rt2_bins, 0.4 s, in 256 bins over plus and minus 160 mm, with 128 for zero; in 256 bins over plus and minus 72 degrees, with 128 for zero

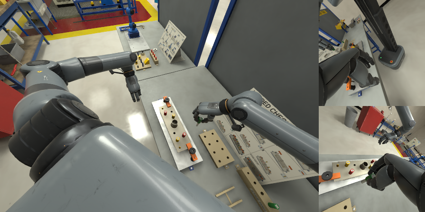R 440 11 210, -1 -1 -100, -11 99 -1, 10, tips 17 33 123, 25 60 124, 6 59 125, -13 42 57. L 401 430 144, 0 1 -100, 50 87 1, 42, tips 17 -17 124, 26 -76 125, 6 -76 124, -13 -40 66. Base. Camera 109 39 729, 46 31 -83, 56 -83 0

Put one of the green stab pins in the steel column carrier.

0 151 219 123 128 128 125 255 128 128 128 128 128 128 128 128 128 128 128 128 128 128 128 128 128 128 142 128 128 128 128 128 128 128 128 128 128 128 128 128 128 128
